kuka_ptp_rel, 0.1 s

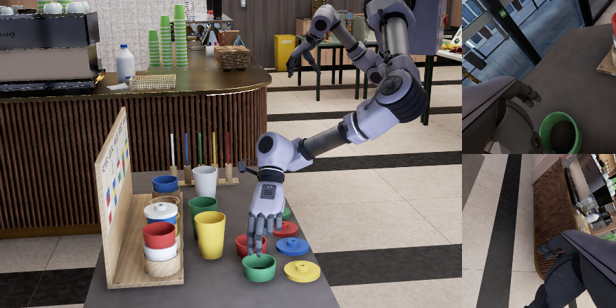R joints 15 32 132 -164 115 -171, 420 -300 335, -12 -29 -95, 99 -8 -10, 96, tips 15 -12 123, 26 105 124, 5 106 125, -16 106 122, -40 102 103. L joints -33 52 95 13 -75 119, 231 650 91, 0 0 -100, 17 -99 0, 93, tips 15 7 124, 25 -101 125, 5 -101 125, -11 -40 66, -27 -38 59. Torso joints 594. Base. Camera -201 1726 670, 40 -86 -30, -91 -42 -2

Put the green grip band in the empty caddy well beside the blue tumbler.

R: PTP_REL {A1 0.05, A2 0.19, A3 -0.04, A4 0.17, A5 -0.03, A6 0.08}
L: PTP_REL {A1 1.77, A2 -2.17, A3 -1.87, A4 -1.57, A5 0.44, A6 -1.74}
L: GRIP(92.8)
